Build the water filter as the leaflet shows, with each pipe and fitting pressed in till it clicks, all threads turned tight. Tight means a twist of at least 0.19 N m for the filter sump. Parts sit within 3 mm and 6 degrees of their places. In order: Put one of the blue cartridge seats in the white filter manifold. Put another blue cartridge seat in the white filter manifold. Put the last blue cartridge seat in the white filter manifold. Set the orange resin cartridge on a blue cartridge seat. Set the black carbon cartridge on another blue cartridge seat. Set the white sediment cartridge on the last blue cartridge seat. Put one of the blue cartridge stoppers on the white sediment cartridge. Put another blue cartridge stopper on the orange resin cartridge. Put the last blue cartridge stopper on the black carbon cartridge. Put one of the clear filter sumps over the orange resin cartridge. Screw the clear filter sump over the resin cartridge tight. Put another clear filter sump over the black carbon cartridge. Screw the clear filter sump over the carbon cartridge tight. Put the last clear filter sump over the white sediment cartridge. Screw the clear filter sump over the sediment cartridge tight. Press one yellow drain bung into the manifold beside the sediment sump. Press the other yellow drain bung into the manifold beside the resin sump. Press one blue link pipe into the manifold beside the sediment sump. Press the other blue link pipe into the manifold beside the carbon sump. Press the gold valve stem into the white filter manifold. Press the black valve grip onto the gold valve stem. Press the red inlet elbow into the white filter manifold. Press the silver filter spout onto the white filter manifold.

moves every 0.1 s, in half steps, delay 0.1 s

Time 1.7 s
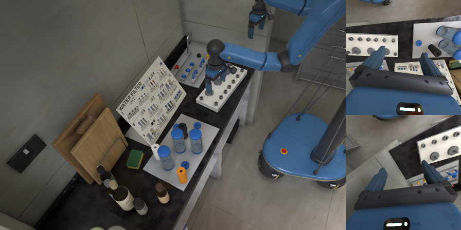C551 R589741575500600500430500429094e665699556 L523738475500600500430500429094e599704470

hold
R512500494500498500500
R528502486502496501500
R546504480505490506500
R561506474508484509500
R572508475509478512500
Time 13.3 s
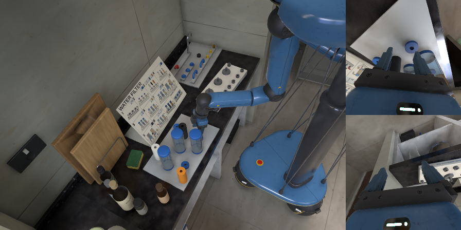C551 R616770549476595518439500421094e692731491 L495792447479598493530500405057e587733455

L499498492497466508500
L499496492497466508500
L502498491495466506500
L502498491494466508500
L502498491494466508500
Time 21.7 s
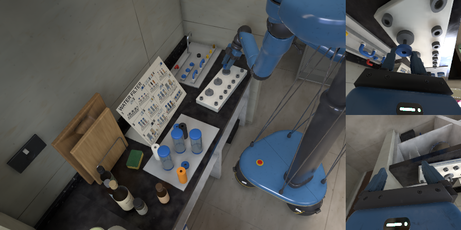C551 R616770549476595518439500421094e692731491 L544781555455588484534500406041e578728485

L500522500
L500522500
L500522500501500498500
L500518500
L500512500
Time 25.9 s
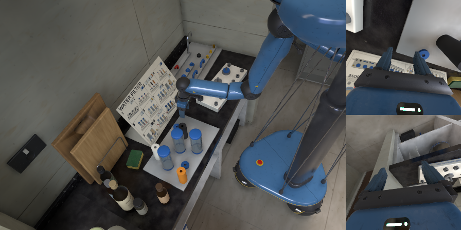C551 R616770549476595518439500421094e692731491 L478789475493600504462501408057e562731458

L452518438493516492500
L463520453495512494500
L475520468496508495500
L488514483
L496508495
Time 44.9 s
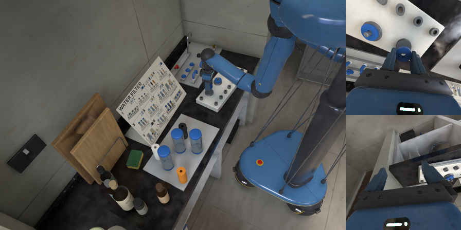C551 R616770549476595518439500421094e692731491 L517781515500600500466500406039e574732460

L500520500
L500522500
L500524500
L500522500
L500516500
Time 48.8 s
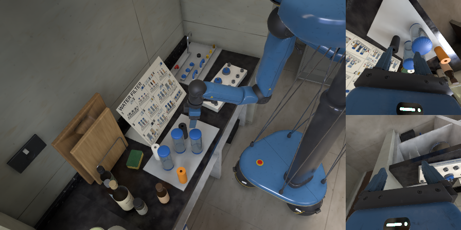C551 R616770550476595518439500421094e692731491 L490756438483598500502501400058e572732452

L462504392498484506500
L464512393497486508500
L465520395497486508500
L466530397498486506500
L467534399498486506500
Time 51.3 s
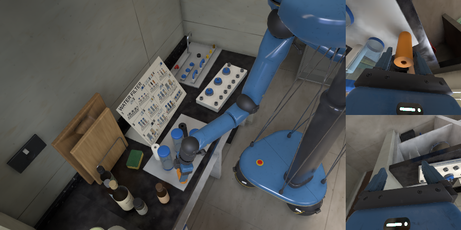C551 R616770549476595518439500421094e692731491 L472785383472596492527500404058e554726434

L500498500500500500460
L500498500500500500460
L500500500500500500460
L500500500500500500460
L500500500500500500490
L500500500500500500490
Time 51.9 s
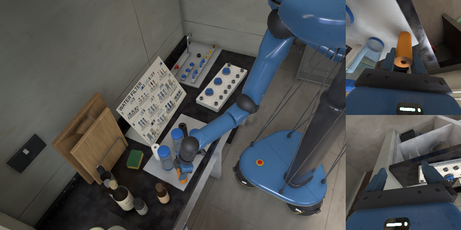C551 R616770549476595518439500421094e692731491 L472785383472596492527500404042e554726434

L500500500500500500490
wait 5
L500486500
L500472500
L500460503
L501452506
L503440515500502500500
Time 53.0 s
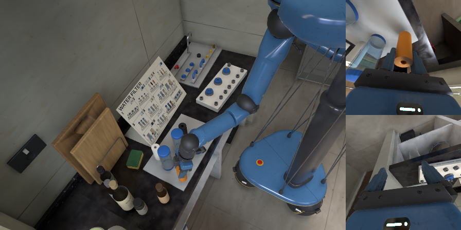C551 R616770549477595518439500421094e692731491 L472778383472596492527500404042e554726435

L506430528500506503500
L510422543500508503500
L511420557500508503500
L514422567499508504500
L516428573499510504500
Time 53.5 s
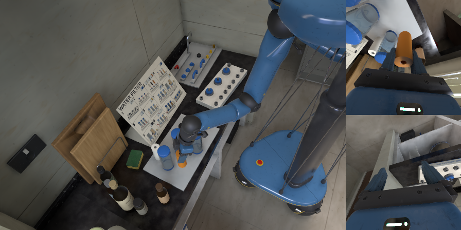C551 R616770549477595518439500421094e692731491 L474760392469595493522500403042e556728438

L519434580500510503500
L521440584500510503500
L523450588500512503500
L526460594500512503500
L527470599500510503500
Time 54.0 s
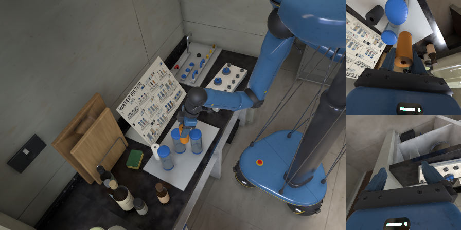C551 R616770549477595518439500421094e692731491 L480742417465593495512500401042e562730445

L527480602500512503500
L527490602502512501500
L528496600502512501500
L530500602502512501500
L532502603502512501500
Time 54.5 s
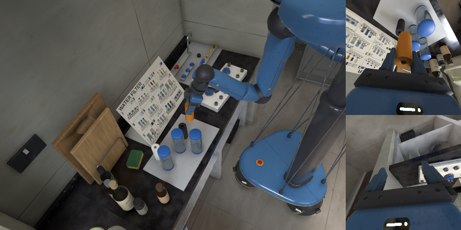C551 R616770550477595518439500421094e692731491 L488738444462593499502499400042e572732453

L533504601502512501500
L533506601502512501500
L534508600502512501500
L536510601500512500500
L536512601501512498500
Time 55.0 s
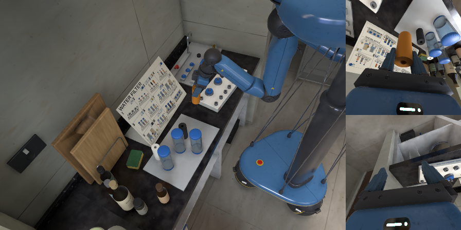C551 R616770550477595518439500421094e692731491 L498739472461592503491499400042e582733454

L537512599501512498500
L540514599501512498500
L542514599501512498500
L544514597502512497500
L544516597501512496500
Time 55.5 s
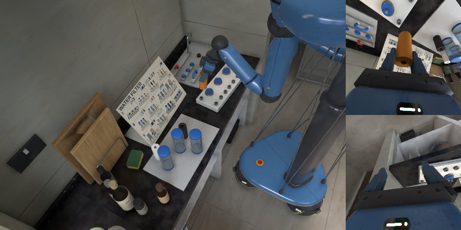C551 R616770549477595518439500421094e692731491 L507742496462592506482499402042e582733453

L545518596500512497500
L548520595500512497500
L550522592501512496500
L553524592501512496500
L554526590501512496500
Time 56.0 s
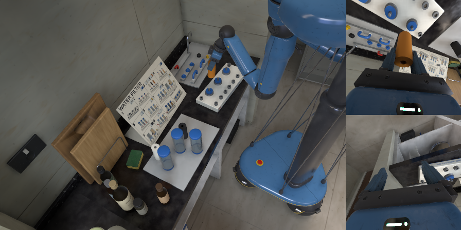C551 R616770550477595518439500421094e692731491 L521748524466594510470499405042e578733458

L555528589501512496500
L558530585499510494500
L559534581499510494500
L555534573500510497500
L549532564500508497500
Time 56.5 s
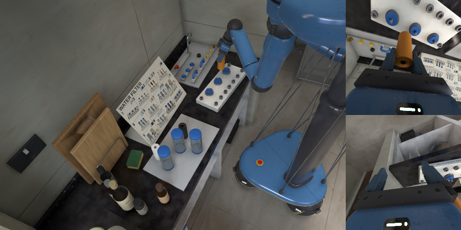C551 R616770550477595518439500421094e692731491 L535755545471595512462500408042e576732469

L539532548501506496500
L527530531500504497500
L513522515
L504512505
L502504501
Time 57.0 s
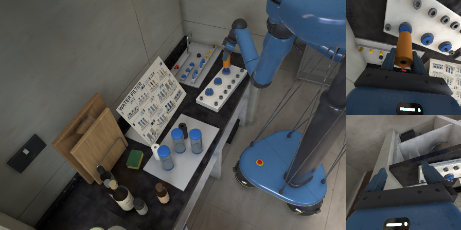C551 R616770550476595518439500421094e692731491 L544763556473595512458500409042e577731474

hold
L501500498
hold
L500500500
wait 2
L500504500
L500508500
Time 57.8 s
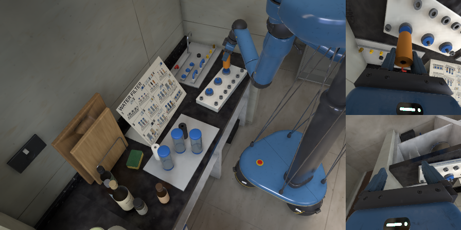C551 R616770550476595518439500421094e692731491 L544764556473595513458500409042e577731474

L501514498
L501518498
L500520500
L500518500
L500516500
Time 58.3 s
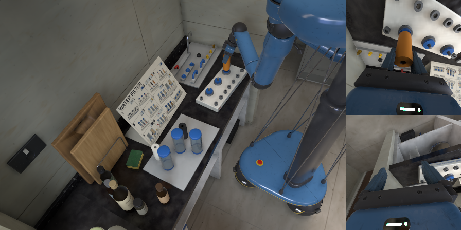C551 R616770549476595518439500421094e692731491 L544769556473595512458500409042e577731473

L500514500
hold
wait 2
L500502500500500500513
hold
hold
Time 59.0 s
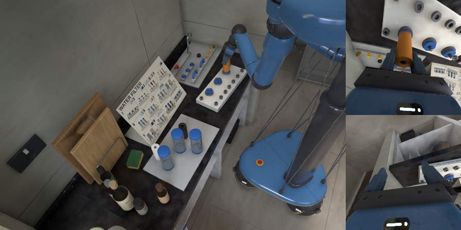C551 R616770549476595518439500421094e692731491 L544772556473595513458500409042e577731472

hold
hold
hold
L501482498
L501466498
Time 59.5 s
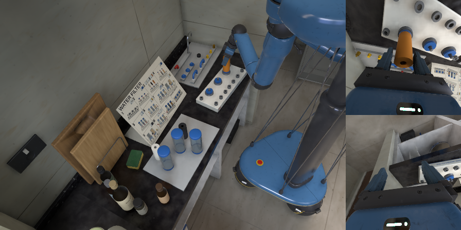C551 R616770550476595518439500421094e692731491 L544772556473595513458500409055e577731472

L500454500
L497448498
L486452479500494500500
L472462455500488500500
L457476431500482500500
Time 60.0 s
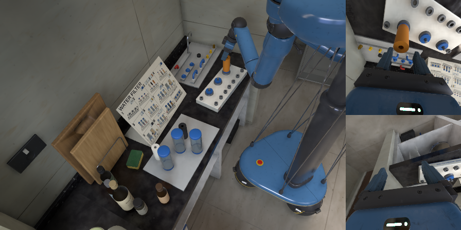C551 R616770550476595518439500421094e692731491 L543760554473595512459500409055e576731473

L447488416500476500504
L443498407498476499500
L441506406498476499500
L442510405499474502500
L442512405499474502500
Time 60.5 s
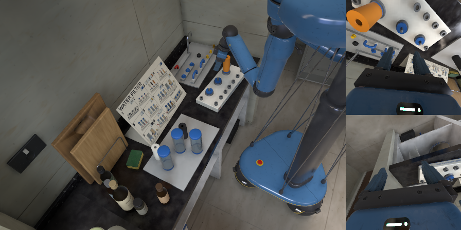C551 R616770549476595518439500421094e692731491 L527758529472596506481501402058e577732462

L441512406499476502500
L441512406499476502500
L442512405499474502500
L441512406499476502500
L441514406499476502500
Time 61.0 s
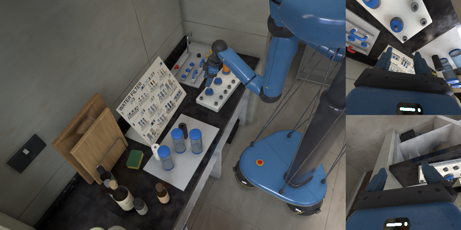C551 R616770549476595518439500421094e692731491 L512761503471596499504500400059e582733453

L441514406499474502500
L441514403499474502500
L441512403499476502500
L441514406497476500500
L441514406497476500500
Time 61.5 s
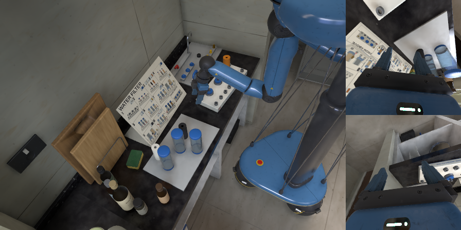C551 R616770549476595518439500421094e692731491 L496764477472596493527500404059e583733453

L441514406499474502500
L441514406499474502500
L446512413499478502500
L453512423500480500500
L461516439500484500500
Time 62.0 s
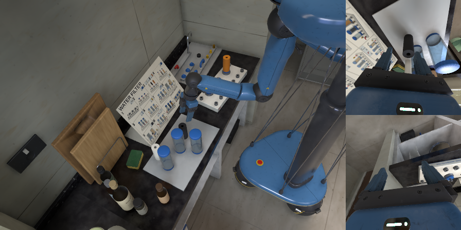C551 R616770549476595518439500421094e692731491 L481768453474596486548500412059e574733455

L472518458499490502500
L486514479497494500500
L496508492
hold
hold
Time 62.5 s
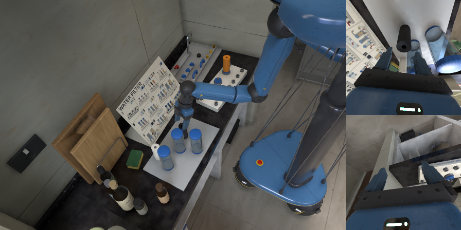C551 R616770549476595518439500421094e692731491 L475772445476596484554500416059e568732454

hold
L497510500
L494520501
L497528500
L500532500
L500536500
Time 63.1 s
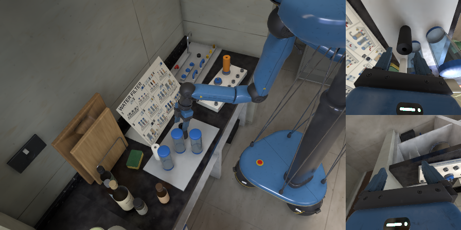C551 R616770549476595518439500421094e692731491 L475776445476596484554499416059e568732454

L500536500
L500530500
L500520500
L500510500
hold
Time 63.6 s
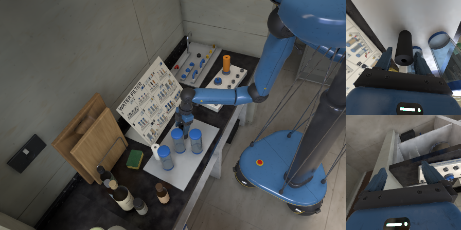C551 R616770549476595518439500421094e692731491 L475784445476596484554499416059e569732454

hold
L500498500502500501460
L500500500502500501460
L500500500500500500460
hold
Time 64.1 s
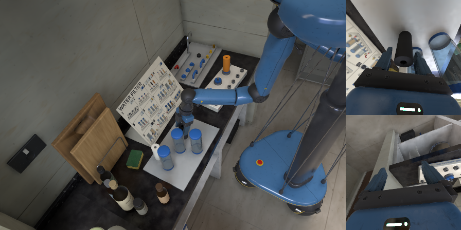C551 R616770549476595518439500421094e692731491 L475785445475596484554500416059e569732454

L500498500500500500460
L500498500500500500460
L500500500500500500490
L500500500500500500490
L500500500500500500490
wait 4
L500486500
L502472501
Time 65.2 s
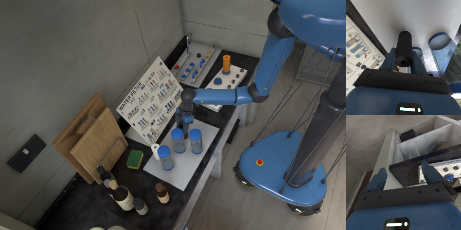C551 R616770549476595518439500421094e692731491 L475785445475596484554500416041e569732454

L509468512500502500500
L516470528500506500500
L528474545500510500500
L537476559500512500500
L544476574500514500500
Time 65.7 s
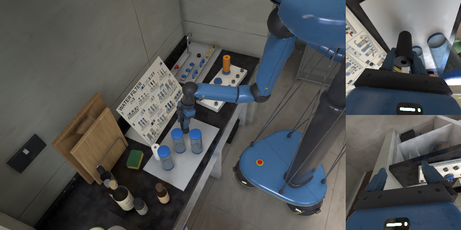C551 R616770549477595518439500421094e692731491 L478777451475596485550500413041e572732455

L547474582500516500500
L551472585500516500500
L554472587501518498500
L554474587501518498500
L552476586501518498500
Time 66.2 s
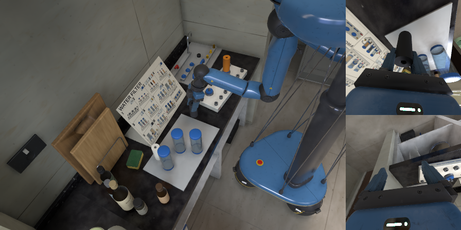C551 R616770550477595518439500421094e692731491 L492770473472595489537499407041e581733454

L553476589501518498500
L553476589501518498500
L554478587501516498500
L553478589503516500500
L554482590503518500500
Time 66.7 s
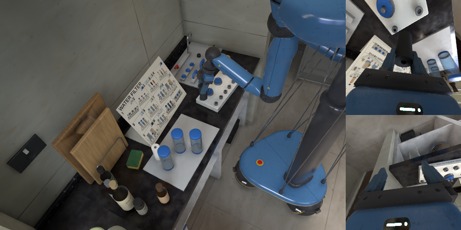C551 R616770549477595518439500421094e692731491 L507764497471596493521499402041e582733453

L554486590501518498500
L553492592500518500500
L553498592500518500500
L548502585501516498500
L541504575501514498500
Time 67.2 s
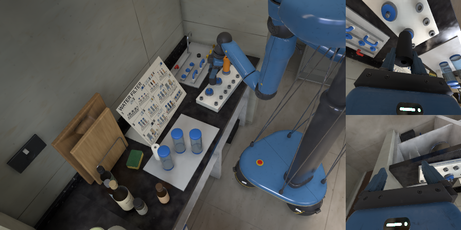C551 R616770549477595518439500421094e692731491 L520761519470595498506499400041e578733459

L530512559501512498500
L521516542501508498500
L511514521
L504508508
L502504501
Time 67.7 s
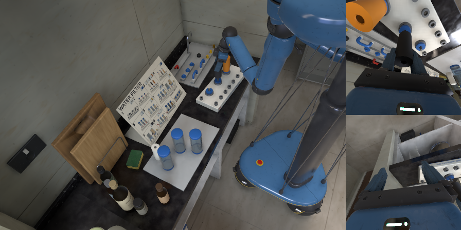C551 R616770550476595518439500421094e692731491 L529764535471596501496500400041e576732465

hold
hold
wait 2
L498504499
L500510497
L500516497
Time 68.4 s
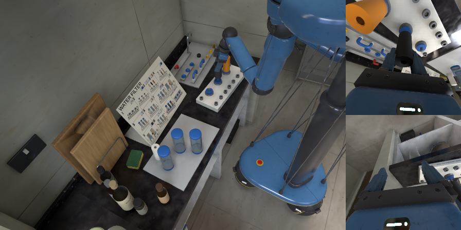C551 R616770550476595518439500421094e692731491 L529765536471596501496500400041e577732465

L500518500
L500520500
L501520498500502500500
L500516500
L500514500
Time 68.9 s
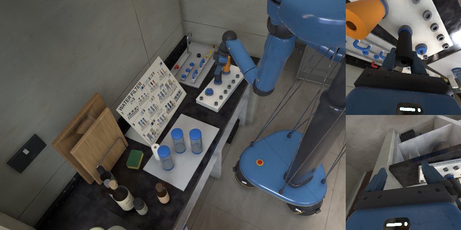C551 R616770550476595518439500421094e692731491 L529770535471596501495500400041e577732463

hold
hold
L501502498500500500513
hold
L500502500
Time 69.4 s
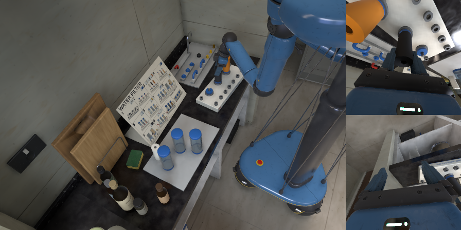C551 R616770549476595518439500421094e692731491 L529772535471596502495500400041e577732462

hold
hold
hold
hold
hold
L500492500
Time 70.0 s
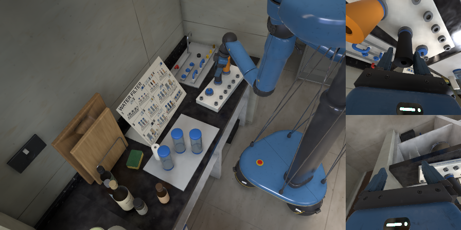C551 R616770549476595518439500421094e692731491 L529772535471596502495500400054e577732462

L500482500
L500474500
L501468498
L500462500
L497460498
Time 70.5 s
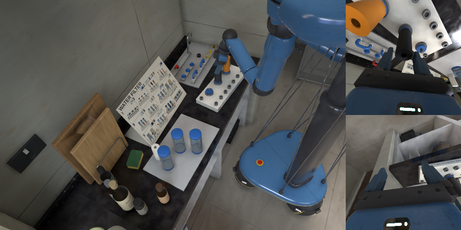C551 R616770550476595518439500421094e692731491 L529766535471596502495500400054e577732463

L488462486498502499500
L476468469500504497500
L460476447499508494500
L450486431499510494504
L442494422499510494500
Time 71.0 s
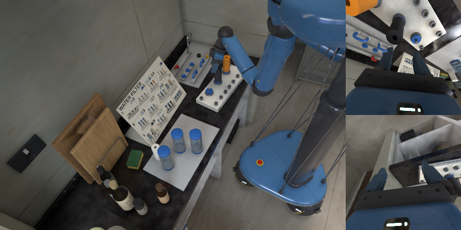C551 R616770550476595518439500421094e692731491 L523757527474596503490500400054e576732463

L438502417499510494500
L437506415499512494500
L438510417496512495500
L437510415496512495500
L437510415498512496500
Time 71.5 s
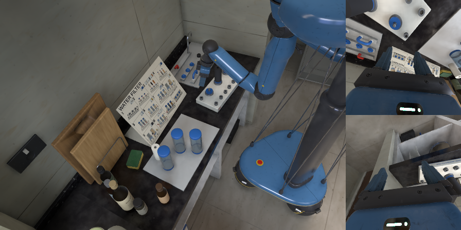C551 R616770549476595518439500421094e692731491 L505758504480598504480500402058e577733458

L435512414498510496500
L437512415496510495500
L437512415496512495500
L437512415498512496500
L437512415498512496500
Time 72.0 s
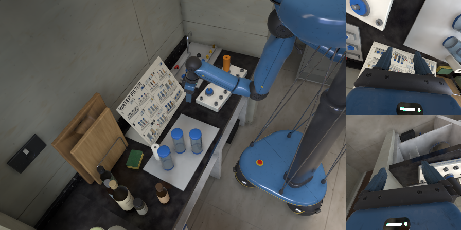C551 R616770549476595518439500421094e692731491 L488762480486599505469501405058e570732458

L437512415495512496500
L437512415495510496500
L435512414496510495500
L436510413496512495500
L436510413495512496500
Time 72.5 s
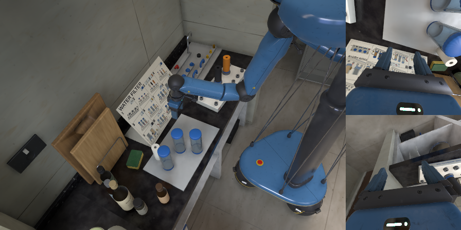C551 R616770549476595518439500421094e692731491 L472765459491599505460501409058e554729455

L438512414495512496500
L438512414496512495500
L439510412496510495500
L439510415495510496500
L444510421495510496500
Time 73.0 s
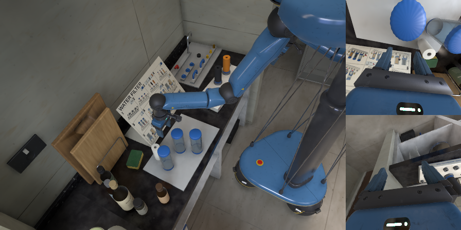C551 R616770549476595518439500421094e692731491 L454768433497600503449501414058e535720446

L451510429495510496500
L460514444495508496500
L472516461
L485512481497502500500
L494506495
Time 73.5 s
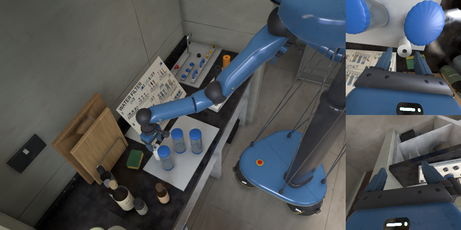C551 R616770549476595518439500421094e692731491 L443772417500600500443501418058e520708438

hold
hold
hold
hold
L500510503
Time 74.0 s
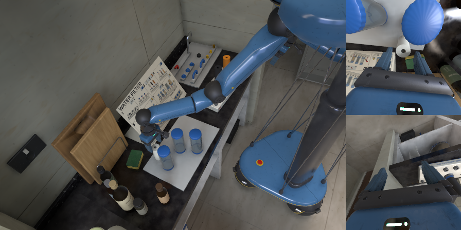C551 R616770549476595518439500421094e692731491 L443773417500600500443500418058e520707438

L500518503
L500526503
L499532502
L500534500
L500532500
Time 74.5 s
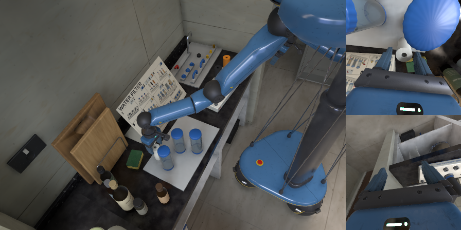C551 R616770550476595518439500421094e692731491 L443780418500600500443500418058e519706438

L500526500
L500518500
L500510500
hold
hold
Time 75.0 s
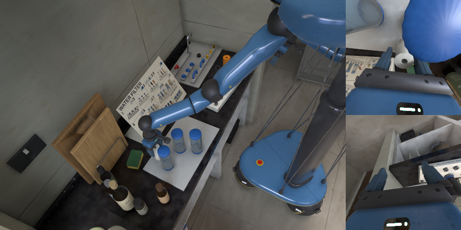C551 R616770549476595518439500421094e692731491 L442785418500600500443500418058e517704437

L503498500500500500460
L503498500500500500460
L500500500500500500460
hold
L500498500500500500460
L500498500500500500490
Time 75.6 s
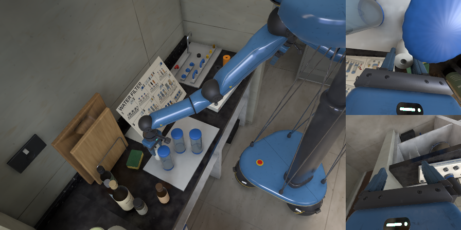C551 R616770549476595518439500421094e692731491 L443785418500600500443500418041e517704437

L500500500500500500490
L500500500500500500490
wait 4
R500494500 L500494500
R500480500e500482500 L500480500e500484500
R500466500e500464500 L500464500e500464500
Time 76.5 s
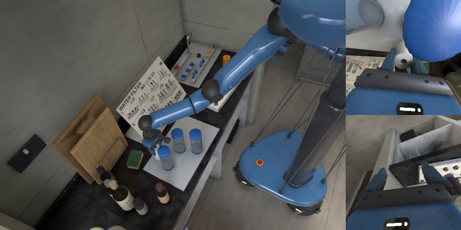C551 R616769549477595518439500421094e692731491 L443784418500600500443500418041e517704437

R500458500e500456500 L500456500e500456500
R503458500e500458500 L501458498e500460500
R502466501e501462498 L500466500e498462499
R500484500e501478498 L500482500e498478499
hold
